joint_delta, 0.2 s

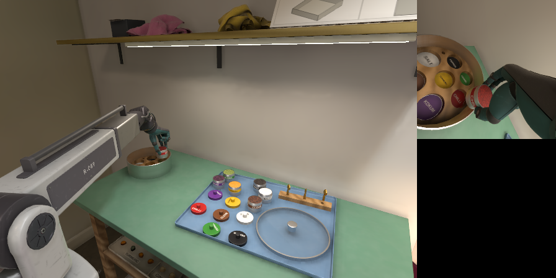R joints -11 90 153 -16 -54 5, 786 102 117, 3 -22 -97, 99 11 1, 44, tips 15 15 122, 24 75 123, 6 73 123, -8 28 66, -16 31 57. Torso joints 654. Base. Camera -137 -440 586, 88 29 -38, 31 -95 -3

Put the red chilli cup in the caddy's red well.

R490497502496501511485t502521495i500492499m500487496r500500497l500500501 B500500500
